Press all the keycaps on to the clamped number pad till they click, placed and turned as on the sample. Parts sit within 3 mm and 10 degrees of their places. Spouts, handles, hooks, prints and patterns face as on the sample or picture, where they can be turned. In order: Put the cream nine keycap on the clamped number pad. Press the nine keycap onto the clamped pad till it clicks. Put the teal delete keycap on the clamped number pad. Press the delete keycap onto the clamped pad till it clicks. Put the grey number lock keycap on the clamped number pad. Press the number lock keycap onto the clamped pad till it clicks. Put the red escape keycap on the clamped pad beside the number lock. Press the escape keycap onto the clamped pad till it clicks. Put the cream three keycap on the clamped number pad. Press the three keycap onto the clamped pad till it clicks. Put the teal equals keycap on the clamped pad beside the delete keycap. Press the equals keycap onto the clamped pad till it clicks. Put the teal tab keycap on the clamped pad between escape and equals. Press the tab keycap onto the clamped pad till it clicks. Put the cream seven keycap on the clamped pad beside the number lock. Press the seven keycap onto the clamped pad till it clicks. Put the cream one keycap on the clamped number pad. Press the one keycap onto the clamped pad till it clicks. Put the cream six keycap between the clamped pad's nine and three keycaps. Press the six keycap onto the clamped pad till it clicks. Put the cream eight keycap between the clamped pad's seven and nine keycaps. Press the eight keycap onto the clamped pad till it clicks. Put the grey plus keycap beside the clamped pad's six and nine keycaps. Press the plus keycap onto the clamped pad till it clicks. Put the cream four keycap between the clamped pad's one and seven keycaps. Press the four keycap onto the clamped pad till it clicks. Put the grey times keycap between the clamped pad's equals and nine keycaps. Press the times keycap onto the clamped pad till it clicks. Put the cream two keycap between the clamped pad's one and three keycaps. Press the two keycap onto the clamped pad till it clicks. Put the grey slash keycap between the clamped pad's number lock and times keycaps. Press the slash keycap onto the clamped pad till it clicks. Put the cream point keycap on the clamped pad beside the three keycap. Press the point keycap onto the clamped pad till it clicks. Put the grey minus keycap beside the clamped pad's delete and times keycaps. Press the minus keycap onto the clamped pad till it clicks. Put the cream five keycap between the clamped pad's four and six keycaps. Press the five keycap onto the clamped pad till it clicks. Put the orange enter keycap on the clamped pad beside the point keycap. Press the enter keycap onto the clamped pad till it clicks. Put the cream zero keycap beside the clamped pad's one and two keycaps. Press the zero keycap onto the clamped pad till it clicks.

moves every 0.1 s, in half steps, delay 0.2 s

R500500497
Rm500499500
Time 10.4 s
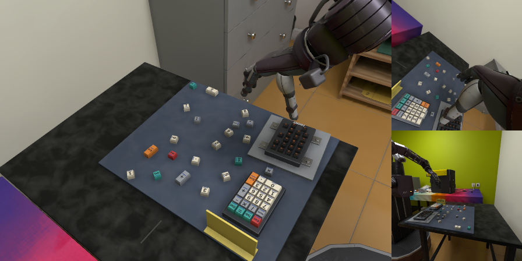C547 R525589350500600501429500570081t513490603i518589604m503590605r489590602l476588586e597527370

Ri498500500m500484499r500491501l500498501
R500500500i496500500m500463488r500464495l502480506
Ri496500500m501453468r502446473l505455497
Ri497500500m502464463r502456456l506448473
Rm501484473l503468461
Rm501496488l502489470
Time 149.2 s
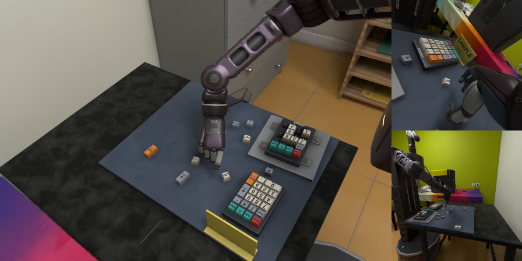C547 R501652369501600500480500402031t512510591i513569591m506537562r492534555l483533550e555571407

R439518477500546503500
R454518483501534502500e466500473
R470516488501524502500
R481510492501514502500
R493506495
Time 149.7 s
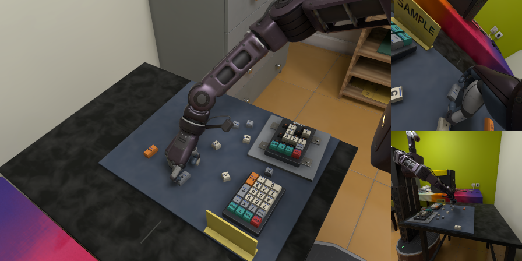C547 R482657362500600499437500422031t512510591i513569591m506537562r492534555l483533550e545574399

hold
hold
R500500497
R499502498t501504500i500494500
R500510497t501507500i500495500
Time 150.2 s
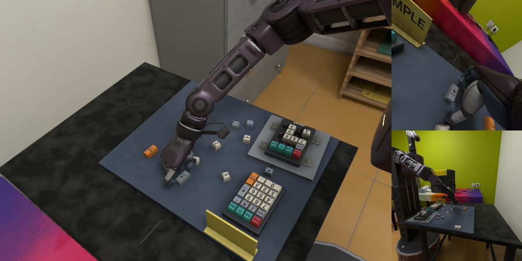C547 R480659361500600499433499426031t512510591i513569591m506537562r492534555l483533550e543574397

R502516499t500503500i500497500m500500499r500500499l500500499
R500512497t501502500i501496500m500500501r499500500l499500500
Rt501502500i501495500l500500501
Rt501503500l500500501
Ri500496500
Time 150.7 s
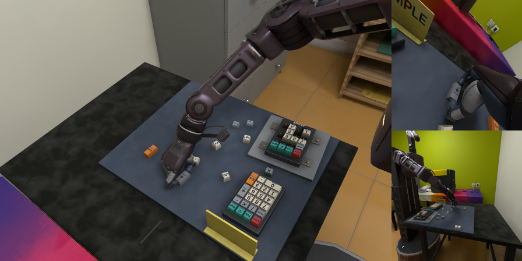C547 R480661361500600499433499426023t513514591i514563591m506537562r492534555l482533550e543577396

Rt500500499i500498499m500500499l500500499
Rm500500497r500500498l500500498
Rt500502499i501497499
Rm500500497r500500497l501500498
Rm500500497l501500498
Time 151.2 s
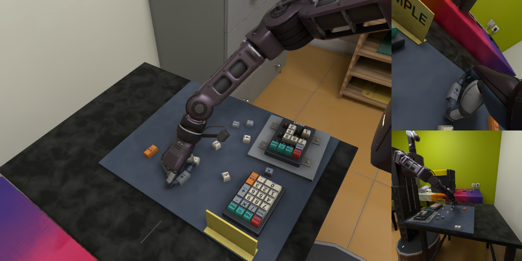C547 R480661361500600500433499426022t514515590i514561591m506537561r491534554l482533549e543577396

hold
R502498499
R506490501r500501499l500501499
R514482504
R532476511500496500500
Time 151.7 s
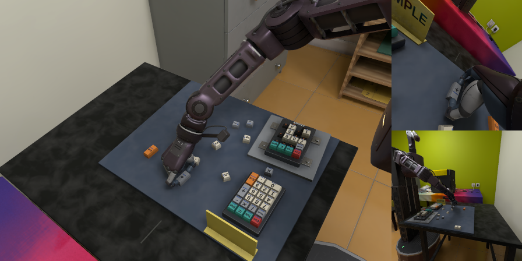C547 R480661361500600499433499426021t514515591i514561592m506537558r491534552l482533547e543577396

R552474520
R574476528500494500500
R590478536500492500500e562462555
R604478540500490500500e578462556
R612476544502490499500e595468552
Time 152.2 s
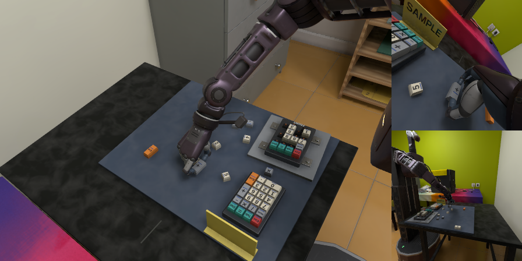C547 R492655367499600500435499424021t514515591i514562592m506537557r491534551l482534546e551570405

R615476544502490499500e607474545
R615476544499490498500e613476536
R610476542499492498500
R601478540499492498500
R589482534502492499500
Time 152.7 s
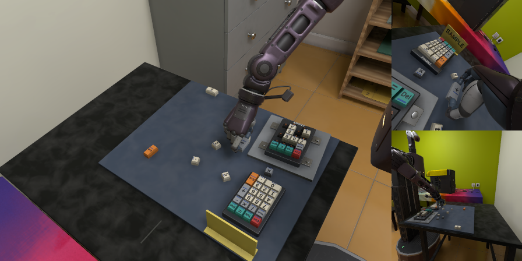C547 R522649379499600500442499418021t514515591i514562592m506537557r491534551l482534546e576561418

R578488530502492499500
R561498525
R549506520499496498500
R531512514
R518512506
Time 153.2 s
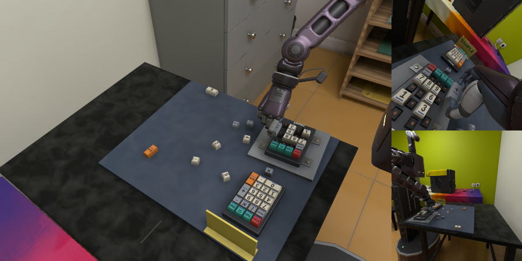C547 R543646387499600500447500415021t514515591i514562592m506537557r491534551l482534546e599557419

R507508502
hold
R499500498
hold
hold
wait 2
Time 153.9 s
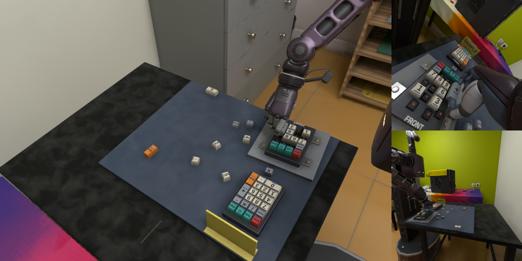C547 R546648389500600500448500415021t514515591i514562592m506537557r491534551l482534546e602558418

hold
R500512500500498500500
R498522501i500497499
R500522500
R499516498
Rm500500501l500500501
hold
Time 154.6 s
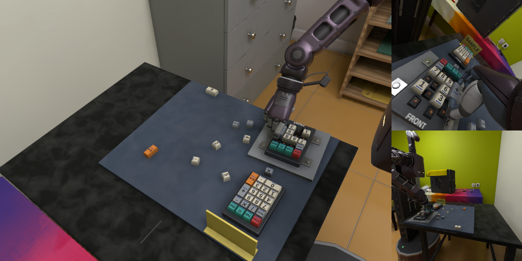C547 R546652389500600499448499414021t514515591i514562592m506537557r491534551l482534546e601560418

Rt499501499r500500501
hold
Ri500498500
R500500500t500501500i500499500r500500499
R500502500t500499500i500501500
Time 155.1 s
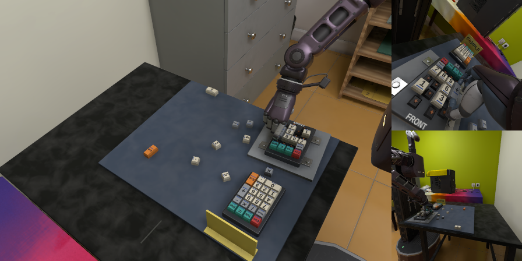C547 R546653389500600500448499414021t513515591i514562592m506537558r491534552l482534547e600561418

Rt500497500i500503500
R499498498t499496500i500504500
R500492497t500498500e497490502
R500484497502500499500m500500502r500500502l500500501
R501480502506498495500i499501500m500500503l500499502
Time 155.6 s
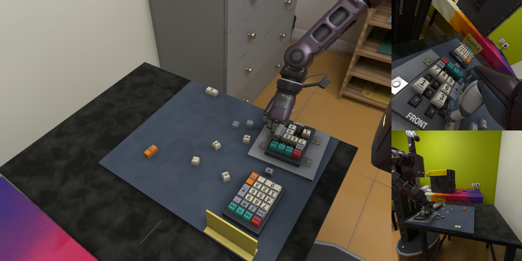C547 R546653390500600500448499414026t513512591i514565592m506537558r491534551l482534547e600561418

R506482508512498493500r500499502
R512486521517500492500m500500502r500500502l501499502
R518492532517500489500
R513496526512500493500r500500502
hold
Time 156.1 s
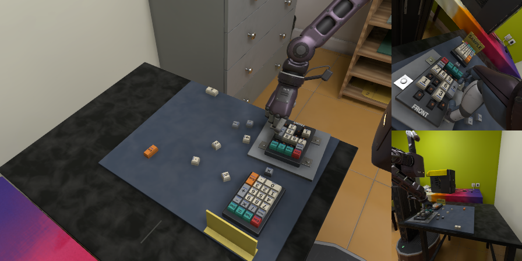C547 R548649393505599509449510415027t514512591i513566592m506537562r492534554l482533550e600555419

hold
hold
hold
R502504499
R503510500
R501516502
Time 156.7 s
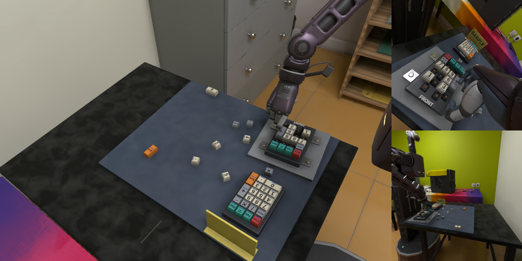C547 R549648396507599513449514415027t514512591i513566592m506537562r492534556l482533550e601554419

R500520500
R499526498
R502530499
R504528502
R505524503502500496500i499505505
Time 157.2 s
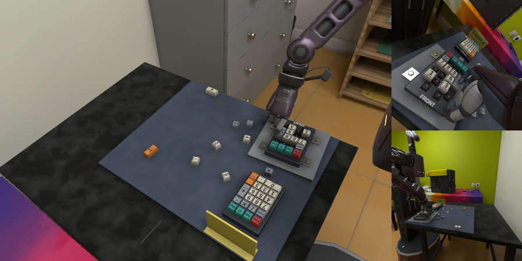C547 R549652396506599512449513415025t514512591i514563588m506537562r492534556l482533550e600556419

Ri498506507
Ri498507508
Rt500501500i498506508
R507508505t500505500i499499506
R507486505i499499505
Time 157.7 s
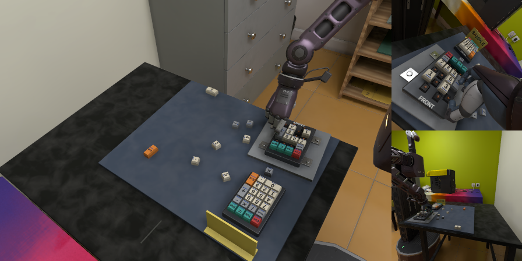C547 R549652395505599510449512415024t513512591i514562587m506537562r492534556l482533550e599557419

R501478504500498500500t500505500i500497503
R491478502489498506500
R476486496485496510500t500500499i500498499r500500499
R459498494486492508500t500500499i500498499m500500499r500500498l500500499
R443512492489488506500t500499500m499500500r500501500l500501500e446524502
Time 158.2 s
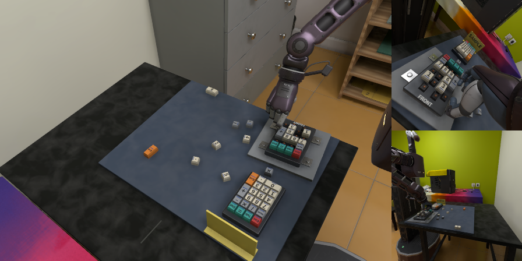C547 R549648396503600506450507414018t514518591i514560592m506537562r492534556l482533550e602555419

R432522488494486502500i500498500m500500499r500500499l500500499
R430528486500484500500t500501500i500501500m500500501r500500501l500500501
R436530487503486500500
R447528488501488502500
R458526492500492500500
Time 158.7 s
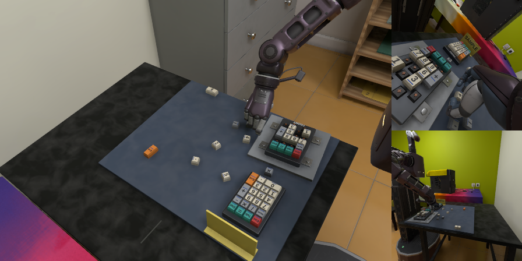C547 R533653393500600500460500408017t513518590i514558591m505537562r492534555l482533550e588562419

R472520494500494500500
R481516495
R489508496501498502500
hold
hold
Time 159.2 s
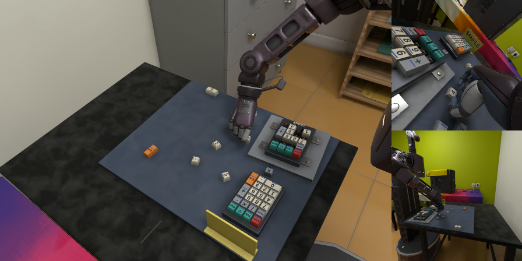C547 R524659392500600499466499406017t514519590i514559591m505537562r492534555l482533550e577569415

R502502499i500499500
R502510499t501511501i501490501
R500516497t500502500i500498500m500500499r500500499l500500499
Rt501502500i501497500m499500500r500500501
Rt500502500i500499499m499500500r500500501
R502500499t500499499i500495499m500500499r500500499
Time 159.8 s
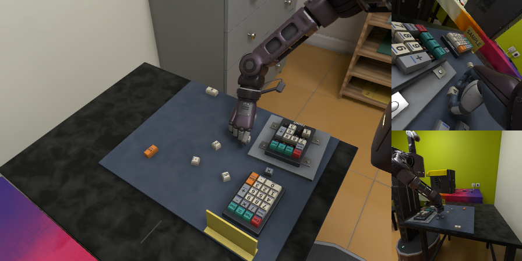C547 R524661392499600500466500406008t514524591i515554592m505537562r492534555l482533550e576571414

Rt500501500i500496500m501500500r500500499l501500501
Rt500503500i500496500
Rm500500501r500500501
Rt500500499i500499500
Rt501501499i501497499m500500499r500500499l500500498
R499500498m500500497r500500497
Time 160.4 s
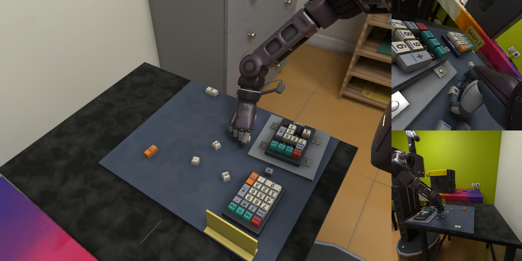C547 R524661392499600500466500406007t514525591i515552592m505536562r492534555l482533550e576571414

Rt500503499
R500498497i500497499m500500497r500500498l500500498
R502488496502504499500r500501498
R505476493503510498500
R513464487508520497500t500502499l500501499e518454519
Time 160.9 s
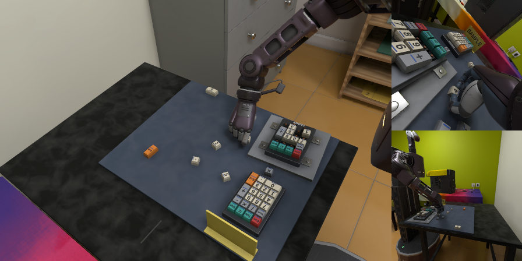C547 R524661392500600500466500406007t514524591i515551592m505536559r492534553l482533548e576571414

R521456478511532494500
R521460478511534494500
R518474481508530494500
R518480483506528495500
R518482483506528495500e485456507
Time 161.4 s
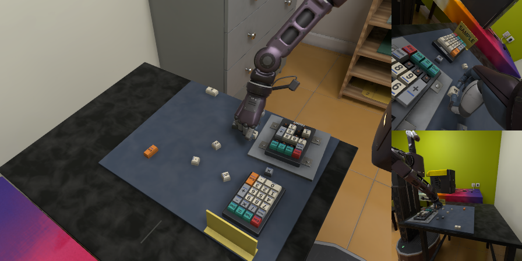C547 R528652388504600507446508416007t514524591i515551592m505536558r492535551l482534546e580559419

R519482482505528493500e497468505
R527480476502538493500
R535480477502552493500
R543478484503564495500
R553486489503576498500
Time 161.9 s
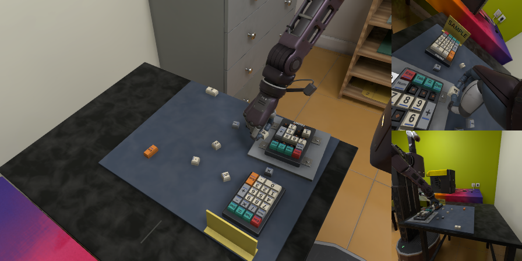C547 R534647384512599509425515436007t514524591i515551592m505536558r492535551l482534546e582552421

R559494491501586502500
R562500497502588506500
R561502503502584512500
R555504508503572513500
R547506508503562513500
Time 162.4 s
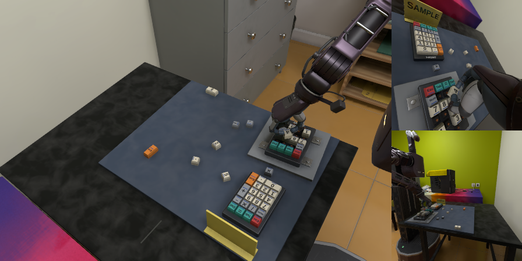C547 R549644382514599500401514502007t514524591i515551592m505536558r492535551l482534546e610561415

R537510509504548512500
R529510508504536512500
R519512505505526509500
R511514501504516505500
R504510499502506503500
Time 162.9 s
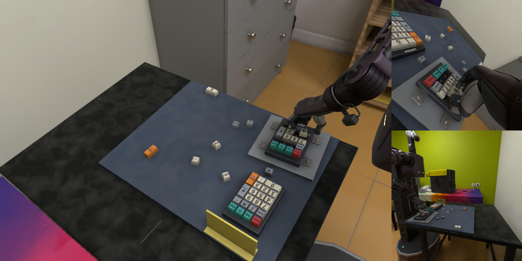C547 R560646384502600499412502547007t514524591i515551592m505536558r492535551l482534546e620563411

hold
R499500498500500500500
hold
hold
hold
hold
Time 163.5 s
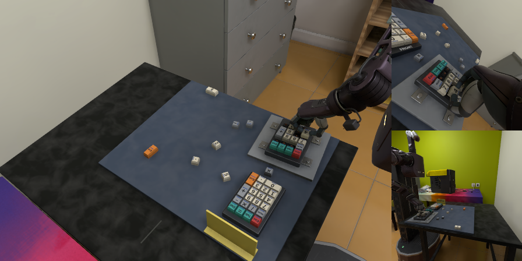C547 R561648384500600500414500552007t514524591i515551592m505536558r492535551l482534546e621564410

hold
hold
hold
R498500501
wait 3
R498504501500502500500
R498508504
R498512501t500501499
R499516498
R499516498
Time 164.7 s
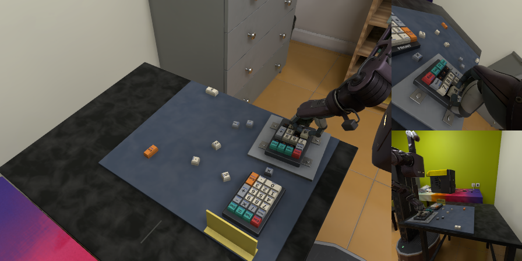C547 R561649385500600500415500552007t514524591i515551592m505536558r492535551l482534546e621565410

R499512498
R500506500r500500501
R500502500i500498499m500500501l500500501
hold
hold
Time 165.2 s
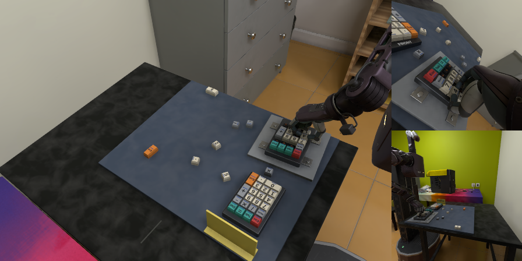C547 R561652385500600500415500552007t514524591i515551592m505536558r492535551l482534546e620567410

R499502498t500501500i500499500
Rt500500501i500499500m500500499l500500499
Rt500498500i500502500
Rt500495500i500504500
R497494500t499493500i499509499m500500501r500500501l500500501
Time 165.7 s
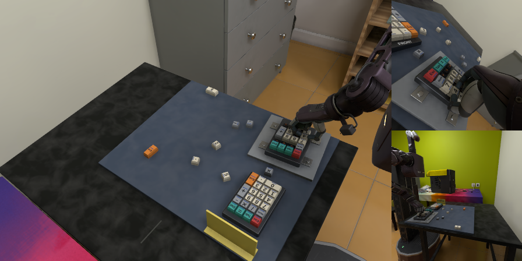C547 R561652385500600500415500552007t514524591i515551592m505536559r492535552l482534547e620567410

R497486500t500497500i499510500m500500503
R502482499498500494500m500500504r500500502
R508482494493500488500i500501500l500500501
R518486488490500485500i500499500r500499502l501499502
R526492484489500483500l501499502
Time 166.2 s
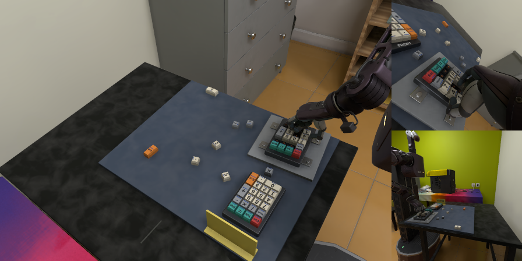C547 R561650385501600500415501552017t514519591i514561591m505536560r492535553l482534548e620565410

R520498487493500488500i500499500
hold
hold
hold
R502506499
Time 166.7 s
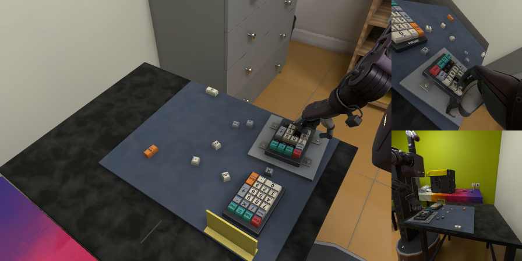C547 R566648382512599493416514552016t514519591i514559591m505536562r492534555l482533550e621562411

R503512498
R500518497e490508503
R499520498
R499526498
R502532496
R503528495i499504505
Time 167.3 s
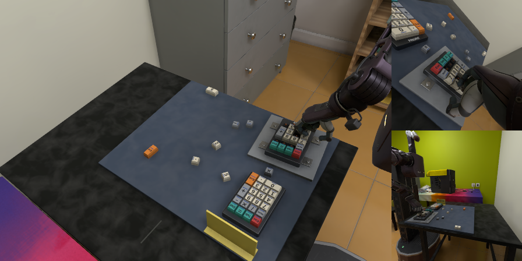C547 R566651382511599493416513552015t514519591i514557589m505536562r492534555l482533550e620564411

Ri498506508
Ri498507509
R505524493497500492500i498509510
Ri497511511
R507524492i497512511
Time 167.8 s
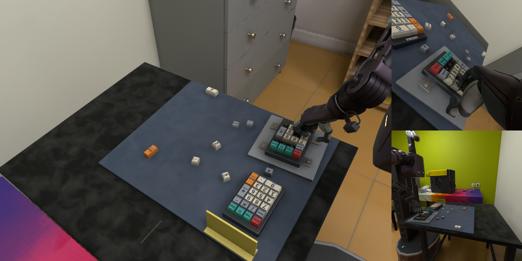C547 R565652383509599494415511552013t514519591i515554585m505536562r492534555l482533550e620565411

R508520494i497514512
R508502494i497514511
R506482495498500494500i497514510
R496480498502500503500i498513506
R484484500510498513500
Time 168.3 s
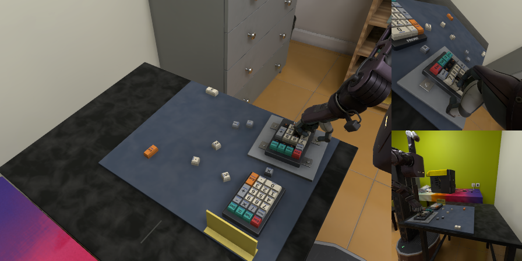C547 R566651382510599493416512552015t514519591i514557591m506536562r492534555l482533550e620564411

R468488498511498514500i500498498
R449494494508498514500i501492496
R428500486505496509500i501492495
R414504476502494503500i501495497
R414506459500494500500
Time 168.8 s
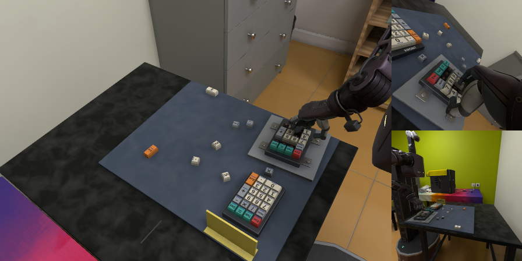C547 R560647382501600499415501552019t514519591i513565595m505536562r492534555l482533550e619566410

R422510447500496500500e424562489
R440524443500496500500
R457534450500496500500
R475538459
R482534468500498500500
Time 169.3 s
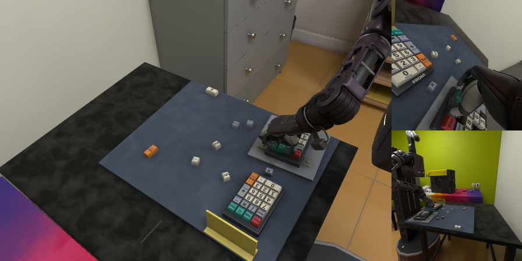C547 R539650371500600500412499548016t514519591i514560592m505536562r492534555l482533550e602582408

R488526479
R496520488
hold
R499504498
hold
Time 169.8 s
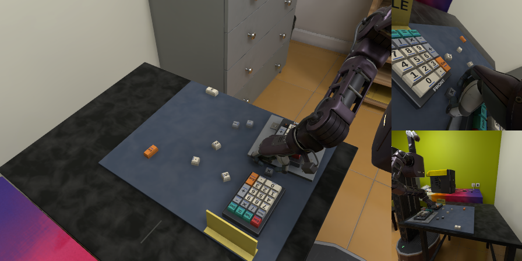C547 R535658364500600500412500547016t514519591i514560592m505536562r492534555l482533550e597590403

R499500498
R499500498t500504500i501494500
R499506498500498500500t500510500i501489500
R499514498500496500500i501495500
Ri501494500
Rt500497499i501497499
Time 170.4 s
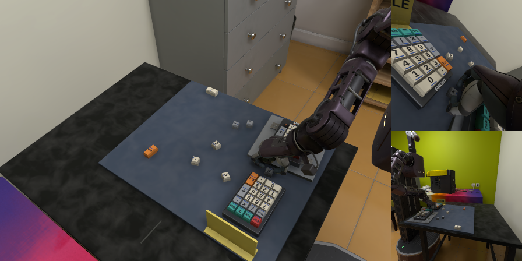C547 R535659364500600500411500546010t514523591i514555592m506536562r492534555l482533550e596590402

R500502500i501496498m500500498r500500498l500500498
Rt500499498i500495497
Rt500502499i500497499m500500497r500500497l500500498
Ri500498500l500501498
Rt500502499m500500498
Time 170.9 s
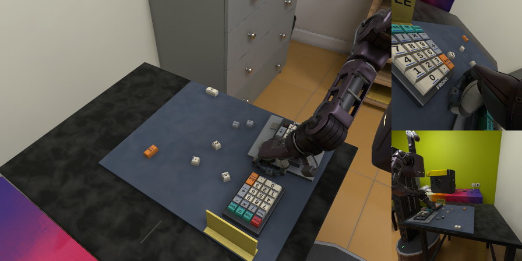C547 R535661364500600500411500545007t514523590i515550591m506536560r492534554l482533548e596590402

Rr500501499
hold
hold
R498492501
R498480507
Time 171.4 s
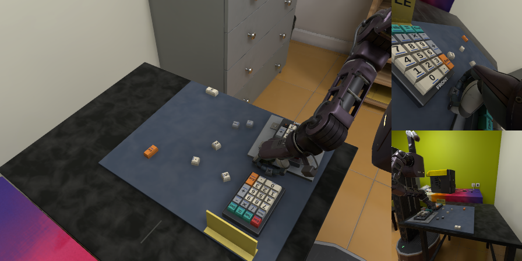C547 R535661364500600500411500545007t514524591i515551592m506536558r492534552l482534546e596590402

R495466519t501502499i501497499r500500499
R495456532500502500500t500502500i500497499e504464527
R500446546502504499500
R507442551502506499500t500504501i500501501m500500505r500499505l500499504
R508462532500504500500t500502500i500499500m500500504r500500504l500499503
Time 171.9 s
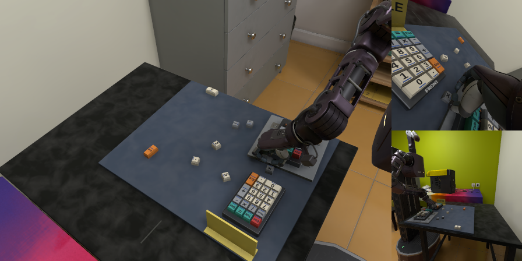C547 R535654368500600500411500546003t515526589i516548591m506536558r492534551l482534546e598586406

R504486512t500501501i500502501m500500504r500500504l500499503
R500500500t500501500
hold
R499500498t500493500i499509500
Rt499490500i498511500
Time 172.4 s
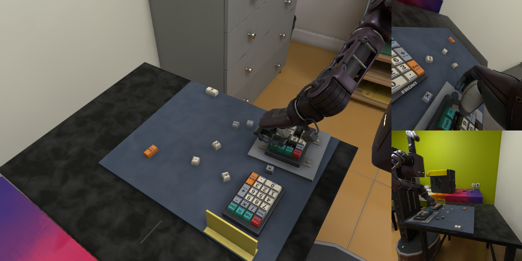C547 R536646375500600500412500548001t515529591i516548592m506536562r492534555l482533550e601579410

hold
hold
hold
hold
R499506493
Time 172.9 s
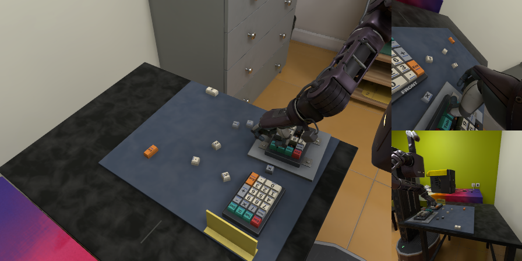C547 R536646375500600500412500548016t514519590i514560592m506536563r492534556l482532550e601579410

R499514483500498500500
R499528473499496498500
R497540464500494500500
R499542463500494500500
R499538467500496500500
R499528480500498500500
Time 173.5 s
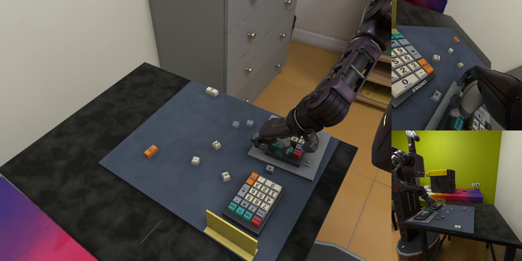C547 R536652371500600500411500546016t514519590i514560592m506536563r492534556l482532550e599583407

R498520491
R499510496
R500504497
hold
hold
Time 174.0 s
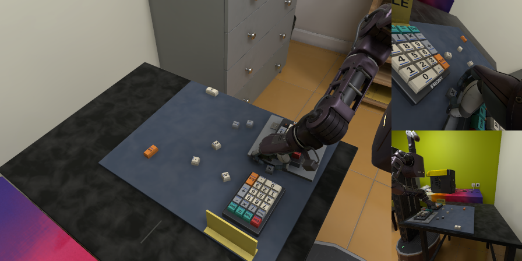C547 R536659366500600500410500544016t514519590i514560592m506536563r492534556l482532550e598588404

R500508500500498500500t501506500i501494500
R500514500t500504500i500498499
R500510500500498500500i500497499m500500498r500500498l500501499
Rt501507500i501495500m500501500r499500500l501500500
R499500498t501507500i501496500
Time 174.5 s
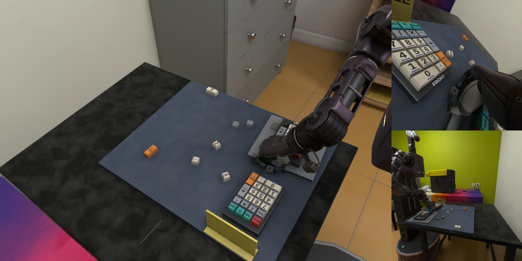C547 R536661366500600500410500543011t514523590i514556591m506536563r492534556l482533550e598589403

Rt501501500i501495500r500500501l500500501
Rt500496499i500499499
Rt500498499i500497499m500500498r500500498l500500499
Rt500501499i500497499m500500497l500500498
Rr500500497
